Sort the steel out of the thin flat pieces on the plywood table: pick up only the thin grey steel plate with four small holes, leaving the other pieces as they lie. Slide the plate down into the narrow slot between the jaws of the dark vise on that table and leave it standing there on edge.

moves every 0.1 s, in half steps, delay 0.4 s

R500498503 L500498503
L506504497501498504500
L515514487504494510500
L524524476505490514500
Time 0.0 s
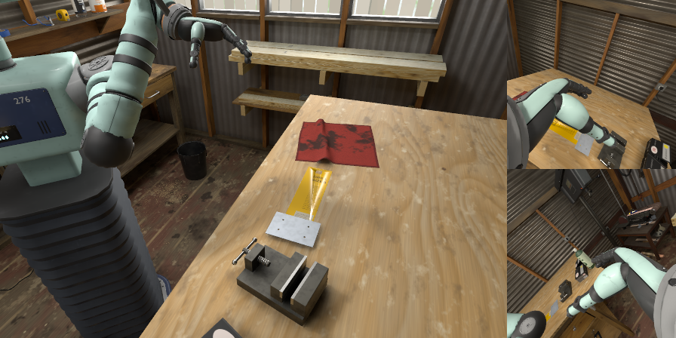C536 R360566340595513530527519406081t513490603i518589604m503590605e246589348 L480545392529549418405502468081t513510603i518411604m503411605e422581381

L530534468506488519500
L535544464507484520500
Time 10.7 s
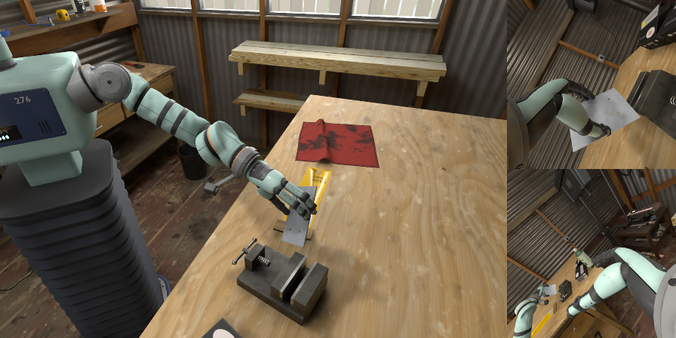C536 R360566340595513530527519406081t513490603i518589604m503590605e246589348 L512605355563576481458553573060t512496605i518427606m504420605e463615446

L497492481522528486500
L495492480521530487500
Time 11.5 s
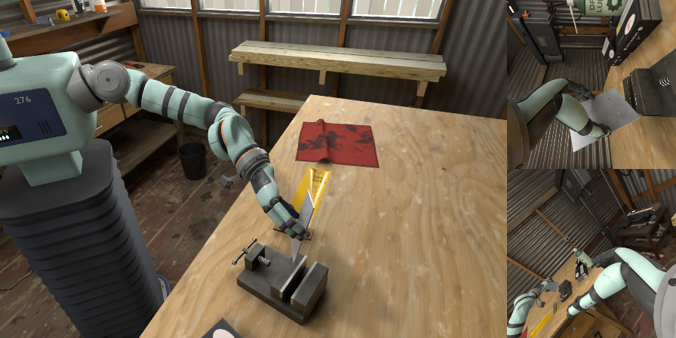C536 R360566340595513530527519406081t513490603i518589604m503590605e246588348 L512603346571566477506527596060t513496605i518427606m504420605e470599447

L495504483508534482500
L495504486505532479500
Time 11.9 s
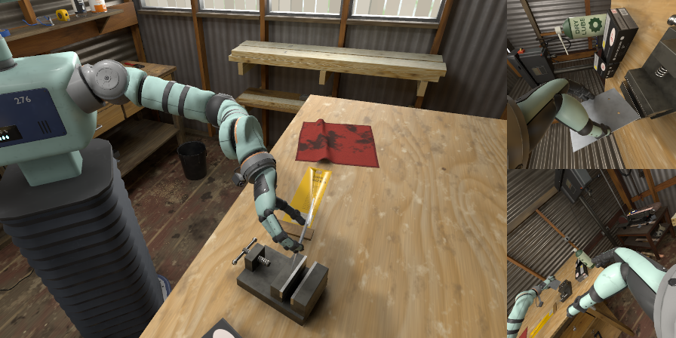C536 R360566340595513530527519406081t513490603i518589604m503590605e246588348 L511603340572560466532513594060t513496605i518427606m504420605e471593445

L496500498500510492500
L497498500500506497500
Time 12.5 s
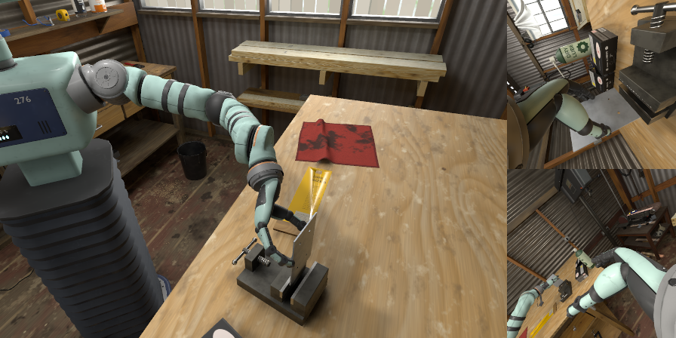C536 R360566340595513530527519406081t513490603i518589604m503590605e246588348 L511606336571550451556502583060t513496605i518427606m504420605e471593444

L497494503
L494494503
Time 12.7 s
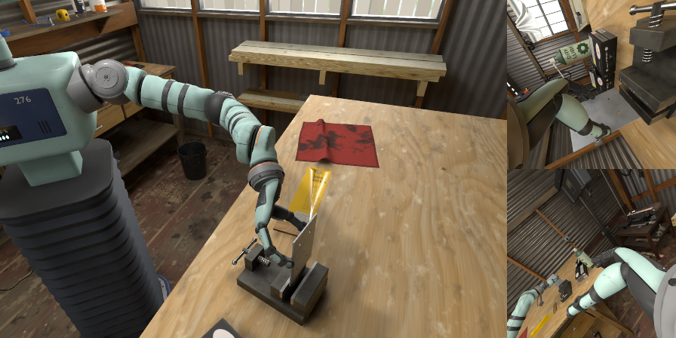C536 R360566340595513530527519406081t513490603i518589604m503590605e246588348 L511606336571550450556502583060t513496605i518427606m504420605e471593444

hold
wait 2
L497502503499496499500
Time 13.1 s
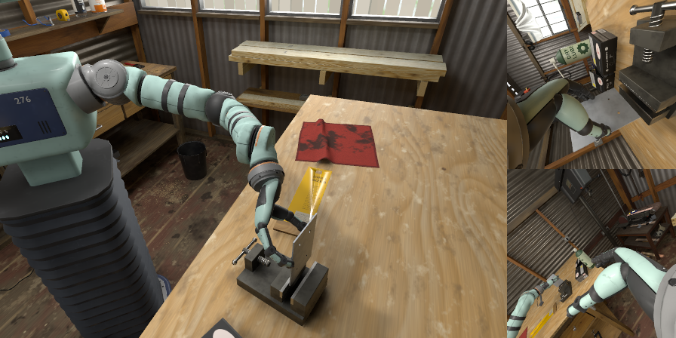C536 R360566340595513530527519406081t513490603i518589604m503590605e246588348 L511605336571550450556502583060t513496605i518427606m504420605e471593444

L496510501
L496516501500498500500
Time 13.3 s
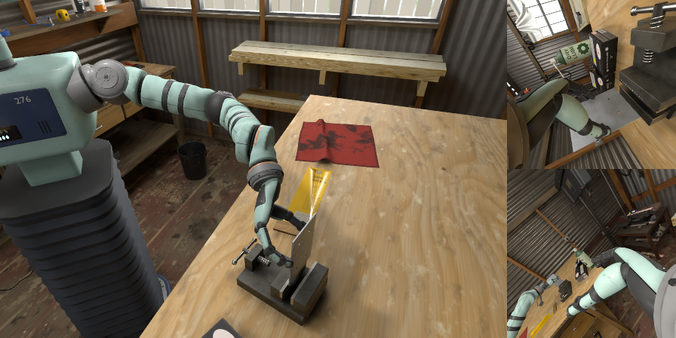C536 R360566340595513530527519406081t513490603i518589604m503590605e246588348 L511605336571550451556502583060t513496605i518427606m504420605e471593444

L499522501
L499524501
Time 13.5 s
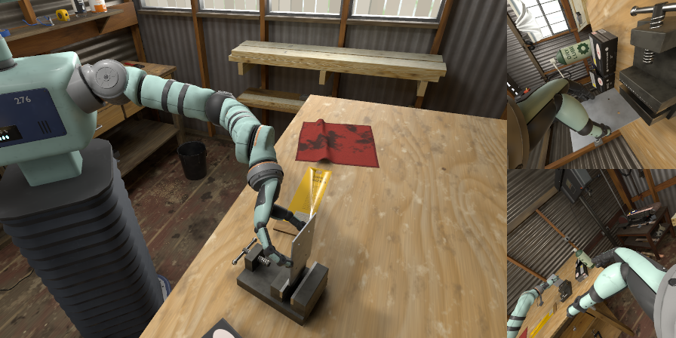C536 R360566340595513530527519406081t513490603i518589604m503590605e246588348 L511606336572550451555502583060t513496605i518427606m504420605e471593445

L500524500
L501524499
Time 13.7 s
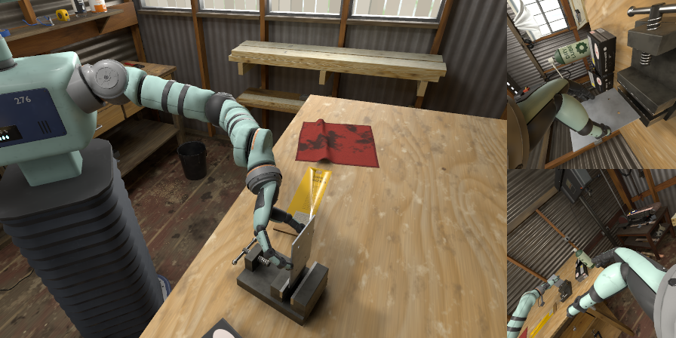C536 R360566340595513530527519406081t513490603i518589604m503590605e246588348 L511608336572550452555502584060t513496605i518427606m504420605e471594445

L501522499
L500518500
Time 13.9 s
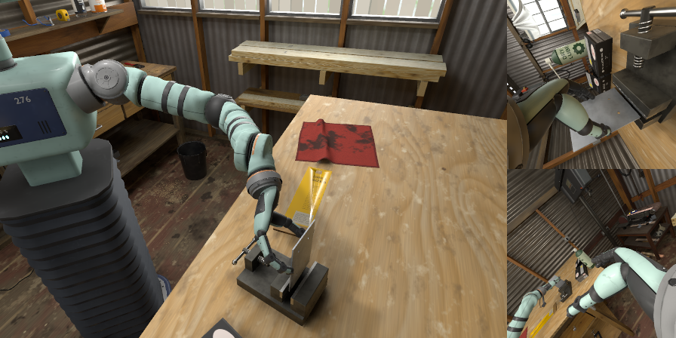C536 R360566340595513530527519406081t513490603i518589604m503590605e246588348 L511611336572550452555502584060t513496605i518427606m504420605e471596445

L499514501
L499508501
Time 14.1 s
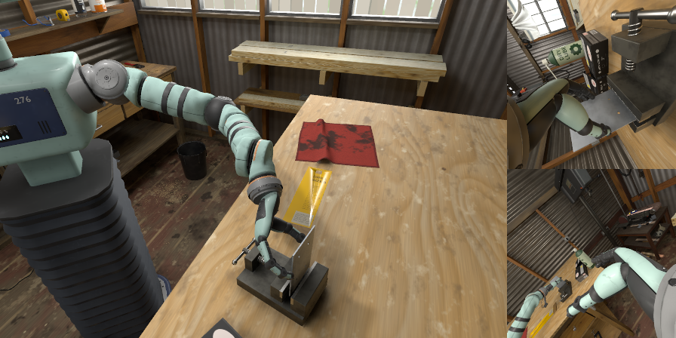C536 R360566340595513530527519406081t513490603i518589604m503590605e246588348 L511614336572550452555502584060t513496605i518427606m504420605e470597444

L499504501
hold
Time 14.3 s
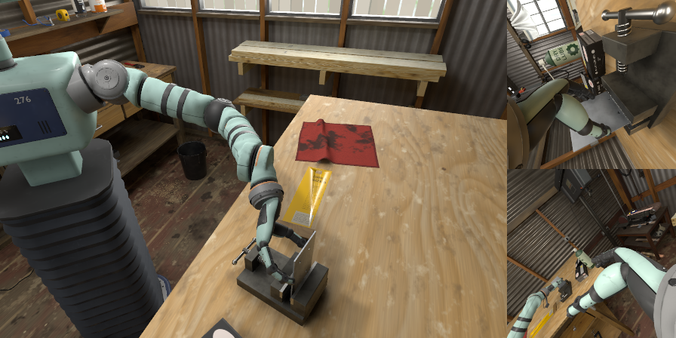C536 R360566340595513530527519406081t513490603i518589604m503590605e246588348 L512617335572550452555502584060t513496605i518427606m504420605e470598444

L497498503
hold
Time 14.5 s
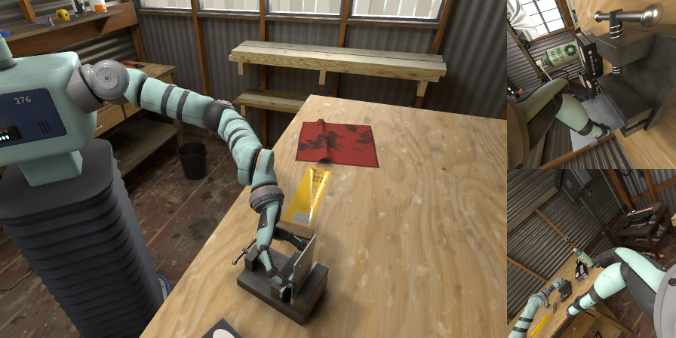C536 R360566340595513530527519406081t513490603i518589604m503590605e246588348 L512618335572550452555502584060t513496605i518427606m504420605e470599443

hold
hold
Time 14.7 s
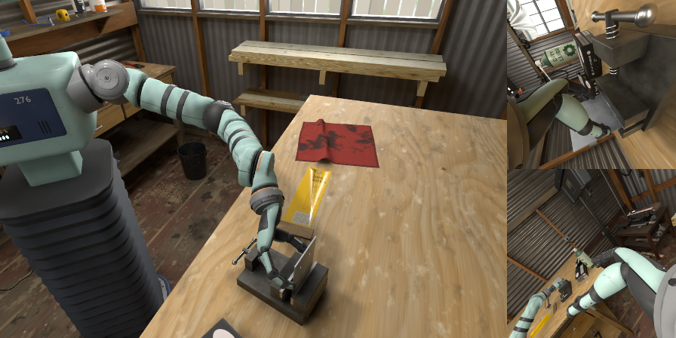C536 R360566340595513530527519406081t513490603i518589604m503590605e246588348 L512619335572550452555502584060t513496605i518427606m504420605e469599443

Lt501489500i500505500m500505500
Lt500497500i499500500m500504500
Lt500502500i500496500m500503500
Lt500503499
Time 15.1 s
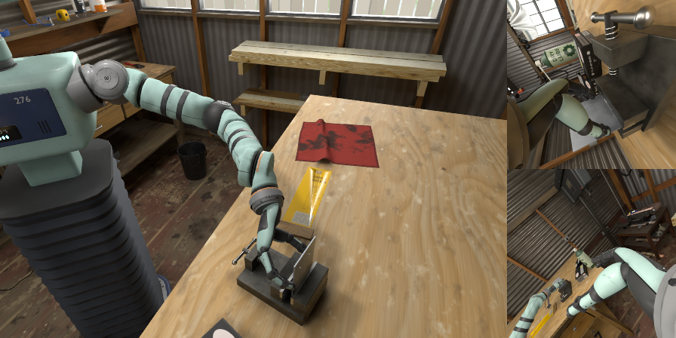C536 R360566340595513530527519406081t513490603i518589604m503590605e246588348 L512619335572550452555502584060t512496605i518427606m504420605e469599443

Li500495499
Li500498499m500503500
hold
Lm500503500
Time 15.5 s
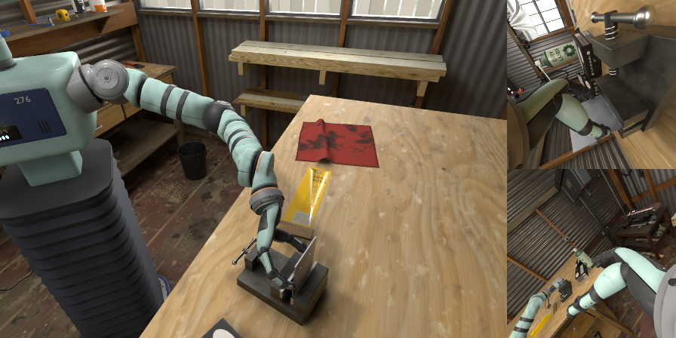C536 R360566340595513530527519406081t513490603i518589604m503590605e246588348 L512619335572550452555502584063t512498605i518424606m504421605e469599443

Lt501502500i500499500m500500501
Lt501508500i500493500m500494500
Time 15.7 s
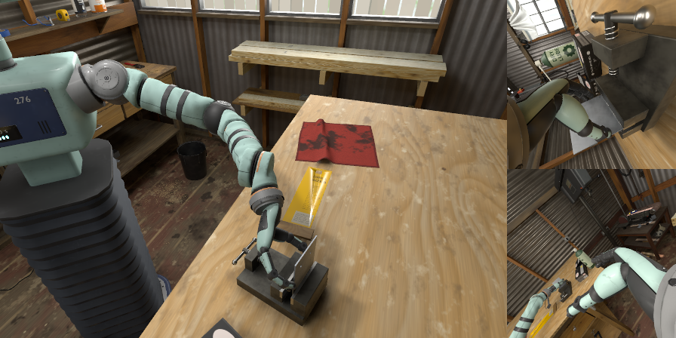C536 R360566340595513530527519406081t513490603i518589604m503590605e246588348 L512619335572550452555502584065t512499604i518422605m504422605e469599443

L496496501t501513498i500491500m500487500
L494496503t500509499
L494496505i500495499
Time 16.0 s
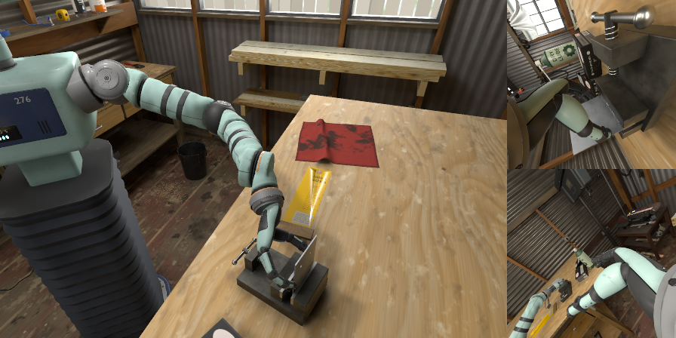C536 R360566340595513530527519406081t513490603i518589604m503590605e246588348 L512619335572550452555502584065t513500604i518422605m504423605e469599443

L491492508m500499499
L484488512
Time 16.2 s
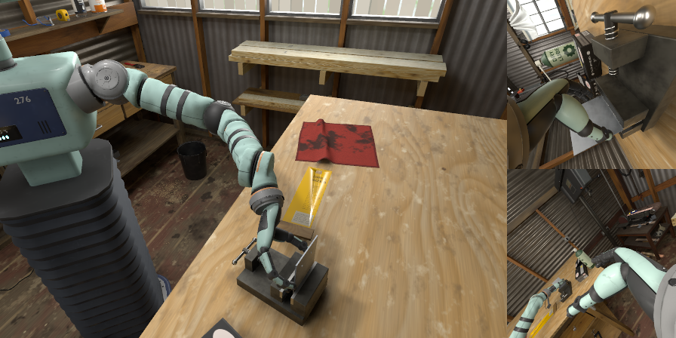C536 R360566340595513530527519406081t513490603i518589604m503590605e246588348 L512619335572550452555502584078t513507604i518416605m504416606e469599443

L473478518503500503500t500499500
L464468526505500506500
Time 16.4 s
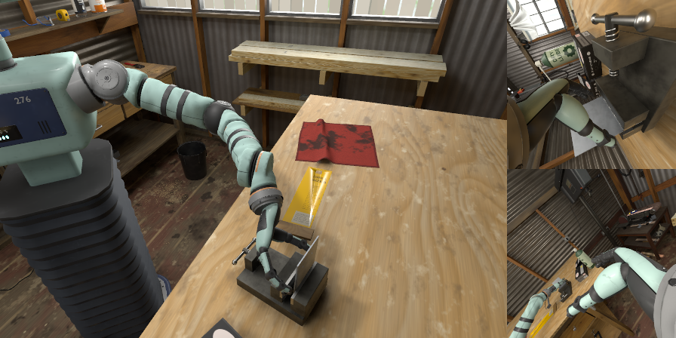C536 R360566340595513530527519406081t513490603i518589604m503590605e246588348 L511619335572550452555502584081t513511603i518413605m504410605e469599444

L454454533508500509500
L450444537510500515500
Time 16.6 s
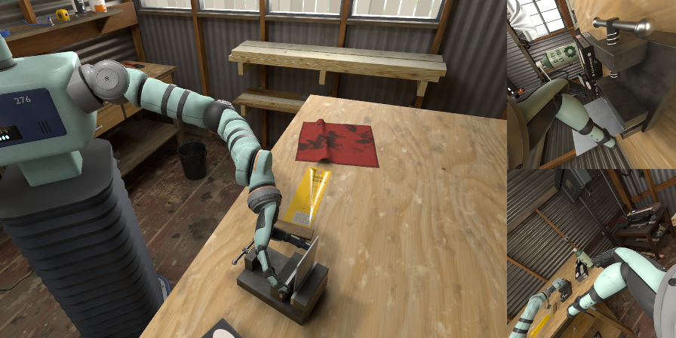C536 R360566340595513530527519406081t513490603i518589604m503590605e246588348 L510618336572550452555502584081t513512603i518411604m504411605e470599446

L453446534512500516500
L460454527509500513500
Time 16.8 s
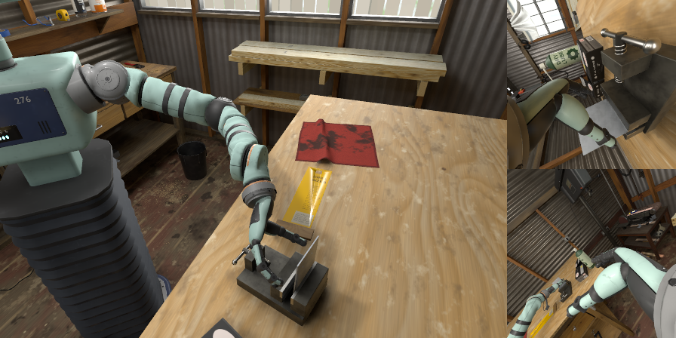C536 R360566340595513530527519406081t513490603i518589604m503590605e246588348 L506615339571552453554501584081t513511603i518411604m504411605e471597449

L476472516505500509500
L493488507
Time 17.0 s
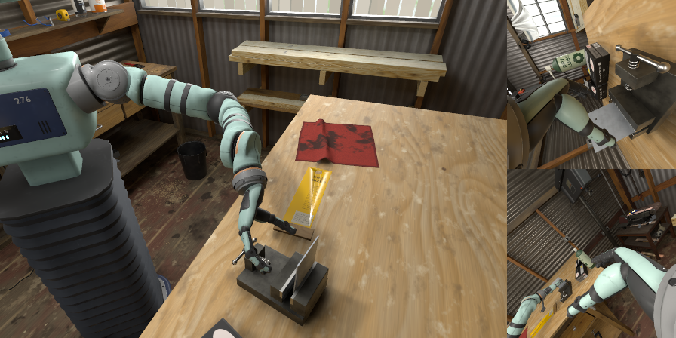C536 R360566340595513530527519406081t513490603i518589604m503590605e246589348 L501610343569558455554501584081t513510603i518411604m504411605e472592452

hold
hold
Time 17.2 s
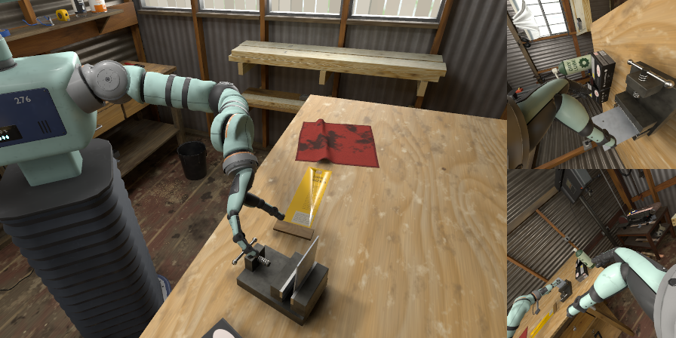C536 R360566340595513530527519406081t513490603i518589604m503590605e246589348 L496605346566562458554501584081t513511603i518411604m504411605e473588455

hold
hold
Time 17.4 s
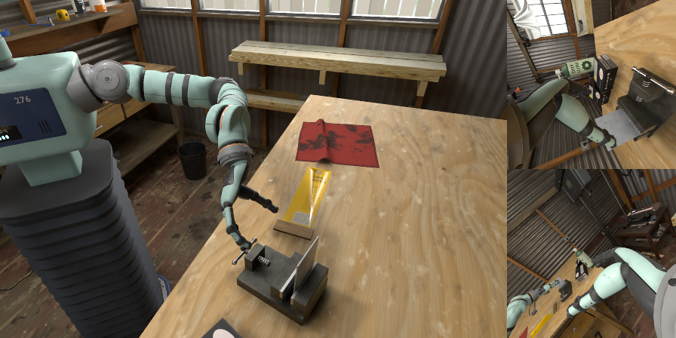C536 R360566340595513530527519406081t513490603i518589604m503590605e246589348 L495604347565564458554501584081t513511603i518411604m504411605e473587455

hold
hold
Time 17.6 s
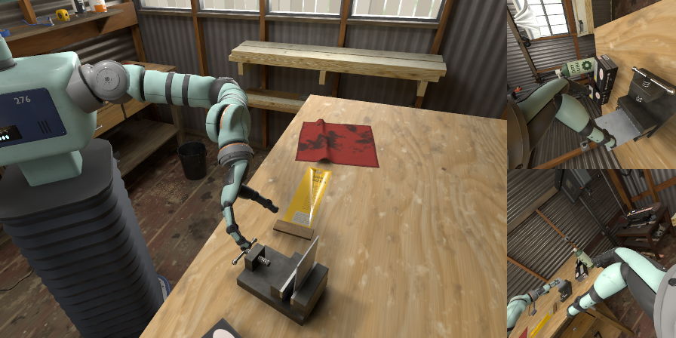C536 R360566340595513530527519406081t513490603i518589604m503590605e246589348 L496604347564564458554501584081t513511603i518411604m504411605e473587455

hold
hold
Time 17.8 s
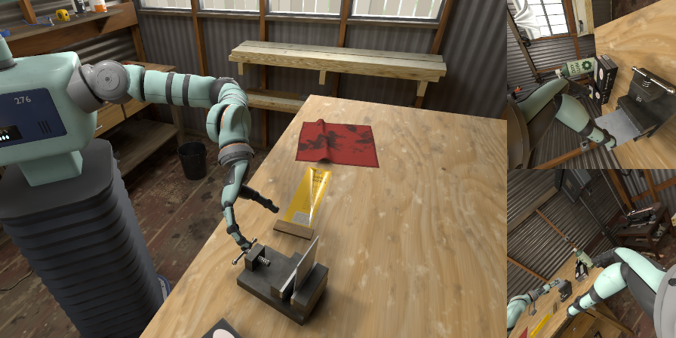C536 R360566340595513530527519406081t513490603i518589604m503590605e246589348 L496604347564564458554501584081t513511603i518411604m504411605e473587455

hold
hold
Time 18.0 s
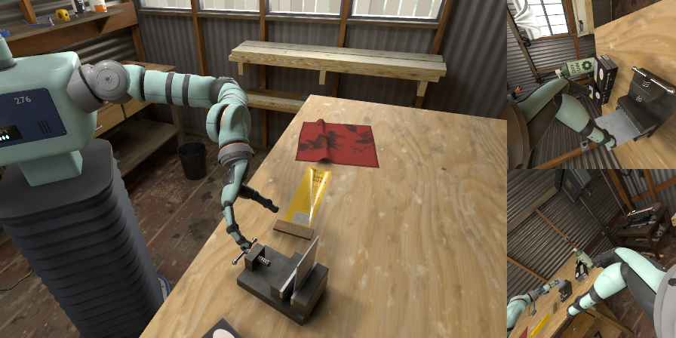C536 R360566340595513530527519406081t513490603i518589604m503590605e246588348 L496604347564564458554501584081t513511603i518411604m504411605e473587455

hold
hold
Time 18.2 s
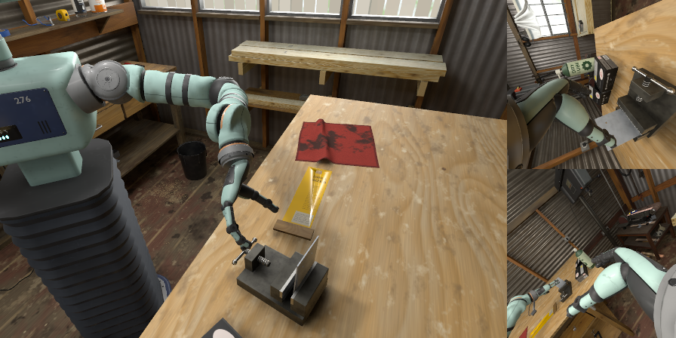C536 R360566340595513530527519406081t513490603i518589604m503590605e246589348 L496604347564564458554501584081t513511603i518411604m504411605e473587455

hold
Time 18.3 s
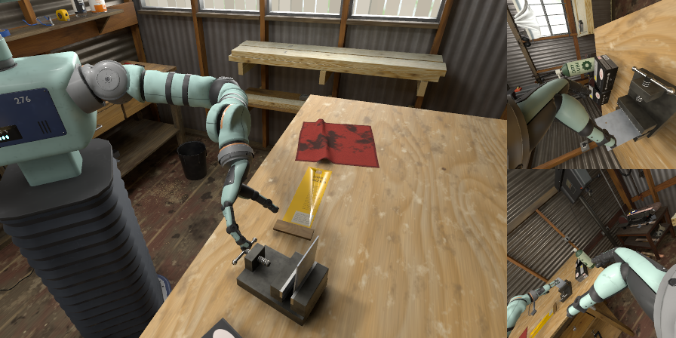C536 R360566340595513530527519406081t513490603i518589604m503590605e246589348 L496604347564564458554501584081t513511603i518411604m504411605e473587455

hold
hold
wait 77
done
